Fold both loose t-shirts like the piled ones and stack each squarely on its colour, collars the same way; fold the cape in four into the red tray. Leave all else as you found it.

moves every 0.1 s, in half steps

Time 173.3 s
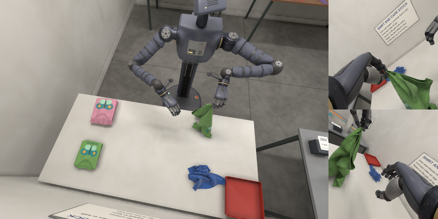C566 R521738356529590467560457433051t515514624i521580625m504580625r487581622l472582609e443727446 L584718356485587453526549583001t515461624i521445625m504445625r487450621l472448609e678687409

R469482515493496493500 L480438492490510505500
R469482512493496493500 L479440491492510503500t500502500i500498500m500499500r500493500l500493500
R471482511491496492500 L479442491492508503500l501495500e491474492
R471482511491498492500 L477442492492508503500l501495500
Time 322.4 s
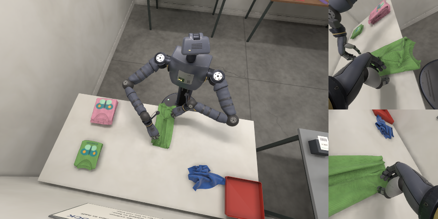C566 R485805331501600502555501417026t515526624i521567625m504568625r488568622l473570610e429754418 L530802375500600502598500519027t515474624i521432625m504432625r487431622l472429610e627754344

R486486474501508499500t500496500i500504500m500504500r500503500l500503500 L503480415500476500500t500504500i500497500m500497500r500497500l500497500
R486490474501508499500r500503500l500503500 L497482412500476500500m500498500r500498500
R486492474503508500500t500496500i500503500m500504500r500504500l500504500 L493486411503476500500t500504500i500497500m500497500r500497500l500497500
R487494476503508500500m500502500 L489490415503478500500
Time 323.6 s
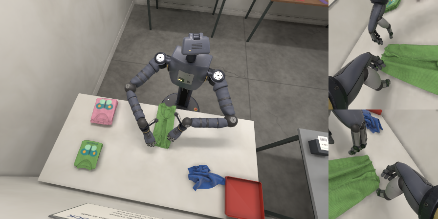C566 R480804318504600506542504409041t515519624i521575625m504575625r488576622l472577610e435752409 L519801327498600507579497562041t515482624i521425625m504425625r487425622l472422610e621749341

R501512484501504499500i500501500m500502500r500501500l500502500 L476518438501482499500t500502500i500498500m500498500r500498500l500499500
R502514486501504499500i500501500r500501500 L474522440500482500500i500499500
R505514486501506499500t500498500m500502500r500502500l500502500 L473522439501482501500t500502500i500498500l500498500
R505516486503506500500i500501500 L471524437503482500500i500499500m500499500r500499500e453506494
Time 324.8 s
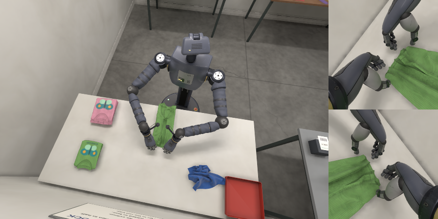C566 R481809313506599508536506407046t514516624i521577625m504577625r488578622l472580610e439755405 L510809307497599510565495576046t515484624i521423625m504423625r487422622l472420610e606752339

R501516501 L499516501
R503522500 L497522500
R503522500 L497522500
R501522501 L497522503
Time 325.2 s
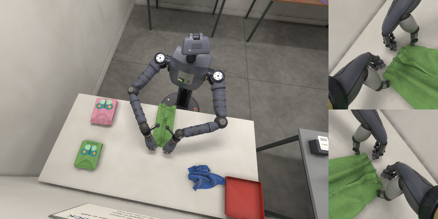C566 R482813313506599508536506407046t514516624i521577625m504577625r488578622l472580610e440757405 L510813307497599510565495576046t515484624i521423625m504423625r487422622l472420610e606754340

R501520501 L497522503
R503520500 L497520500
R503520500e503502500 L497518500
R501514501 L499512501
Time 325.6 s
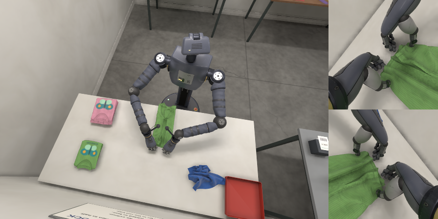C566 R482817313506600508536505407045t514516624i521577625m504577625r488578622l472580610e441758405 L509817307497600509565495576045t515484624i521423625m504423625r487422622l472420610e605756341

hold
hold
R500504503t501500500r500497500l500498500 L501506501t500499500r500503500l500502500
R499504504t501505500i500497500m500499500r500494500l500494500 L503506503t501495500i500503500m500501501r500506500l500506500
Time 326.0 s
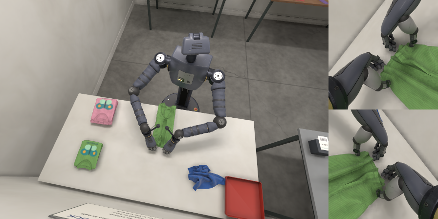C566 R482817313506600508536505407045t515516624i521577625m504577625r488577622l472579610e441758405 L509817307497600509565495576045t515483624i521423625m504423625r487424622l472421610e605756341

R500504506t501510499i500495499m500498500 Lt501490499i500505499m500502500
R500504506 L504504504t501485498i500508499m500504500
R499504504t501512498i500493499m500496500r500497500l500497500 L504506504t501487498i500507499m500505500r500503500l500503500
R496504504t501510498i500494499m500495499r500497500 L504504504t501490498i500506499m500505500r500503500l500503500
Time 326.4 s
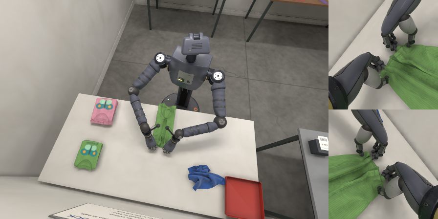C566 R482817314506600508536505407029t516528623i521570624m504575625r488571622l472573610e441758406 L510817308497600509565495576025t516469623i521431624m504426624r487429622l472427610e605757341

R497504506t500509499i500494500m500495500r500497500l500497500 L504504504t500493499i500505500m500505500r500504500l500504500
R497504506t500506499i500496500m500495500r500496500l500496500 Lt500495499i500505500m500505500r500504500l500504500
Rt500504499i500496500m500496500r500496500 L503504503t500496499i500504500m500504500r500504500l500504500
R497502503t500505499i500496499m500495500r500495500l500495500 L504504504t500496499i500504499m500504500r500504500l500504500
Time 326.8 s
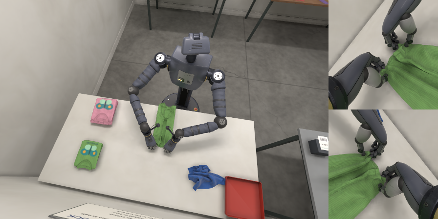C566 R482817315506600508536505407016t516535621i521564624m504569624r488566622l472569610e440758406 L510817309497600509565495576014t516464621i521436624m504432624r487434622l472432610e606757341

R499502504i500496499 Lt500496499i500504499m500504500r500504500l500504500
R499502504m500497500 L503502503
R499502504t500503500i500497500m500498500r500498500l500497500 L503502503t500497500i500503500m500502500r500502500l500502500
Rm500498500r500498500 L503502503t500497500m500502500r500502500l500502500
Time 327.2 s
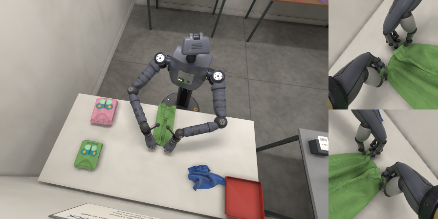C566 R481818316506599508536506407008t516539621i521561624m504565624r488563622l472565610e439758407 L511817309497600509565495576008t516461621i521439624m504436624r487437622l472435610e606757341

R497500503t500503499i499497500m500498500r500497500l500497500 L503502503t500497500i500503500r500502500
R499500504t500503499m500497500r500497500 L504502504t500497499m500502500r500502500l501502500
Ri500497499l501498500 Lt500496499i500504499m500502500r500503500l501503500
R499500501t500502500r500498500 L503500503m500502500
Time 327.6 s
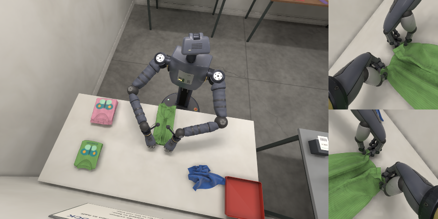C566 R481818316506599508536506407004t516541621i521559623m504562624r488560622l472562610e439758407 L511818310497600509565495576004t516459621i521440624m504438624r487440622l473438610e607757341

R497500503t500502500i500497500m500499500l500498500 L503500503
R499500504m500499500 L503502503i500504499m500502500r500501500
R499500504t500503499m500498500r500499500 Lt500497499r500501500l500501500
Ri500497499r500498500l500498500 L502500504t500496499
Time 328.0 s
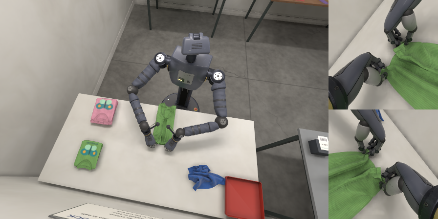C566 R481818317506599508536506407002t516542621i521558624m504561624r488559622l472561610e438758408 L512818310497600509565495576003t516459621i521441624m504440624r487442622l473440610e608757341

Rt500504499i500496499m500498500 Lr500501500
Li499505499m500501500l500501500
Rr500499500 Lt500496499m500502500r500501500
R499500501t500504499i500496499m500498500r500499500l500499500
L500502500t500495498r500501500l500501500
Rt500505499i500495499r500499500l500499500 Lt500494498i500506498m500502500r500501500
Rm500498500r500498500l500499500 Ll500501500
R500494500l500499500 L501494501r500501500
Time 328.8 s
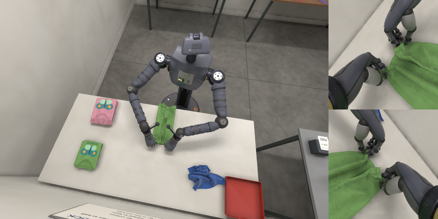C566 R481818317506599508536506407001t516542622i521558625m504559624r488556622l472558610e438758408 L512817311497600509565495576002t516458622i521441625m504441624r487444622l473442610e608757341

R502478504499500499500t500506498i499494498m500497499r500498500l500498500 L502478504l500501500
R500466508i499493498 L502464507499500501500r500501500
R500460511497500500500r500499500 L502460510497500503500
R500462511496500499500 L503462511497500503500e513482495
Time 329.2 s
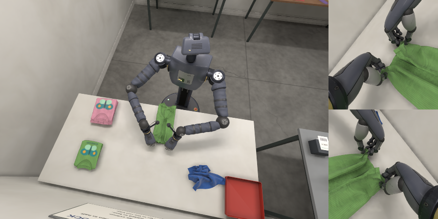C566 R481811319506600507536504407000t516542622i521557625m504557624r488554622l472556610e436756410 L512811312496600509565496576002t516458622i521441625m504441624r487445622l473442610e610755341

R502464513t500507498r500499500l500499500 L505464513497500503500e513480495
R500466514494500497500 L503466514496500504500
R502464516494500497500 L503466517496500504500t500494498
R503466520494500497500m500497499 L503464520494500503500
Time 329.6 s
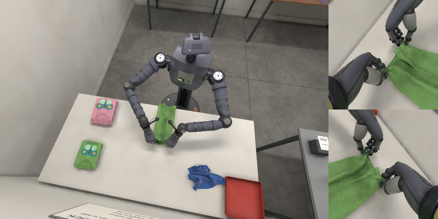C566 R481804322508600503536500407000t516543622i521558625m504557624r488553622l472555610e432754414 L513804315493600506565500576002t516458622i521441625m504441624r487445622l473442610e613752340

R505464521494500497500t500507497i500492497r500499500 L505464521494500503500m500502499
R504466523494500497500l501499500 L504466523496500504500
R502466524494500497500 L505466524496500504500
R504466528493500496500 L505466527495500506500
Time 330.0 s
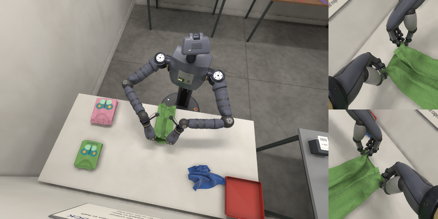C566 R482796326510600498536495407000t516542622i521557625m504557624r488552622l473554610e428752418 L514796320490599502565505576002t516458622i521441625m504441624r487445622l473442610e616750340

R505464530493498496500e478484529 L505464530495500506500
R505466532493498496500 L505464532493500504500
R505466535494500497500 L507466534493500504500
R505470535494500497500 L507472537496500504500
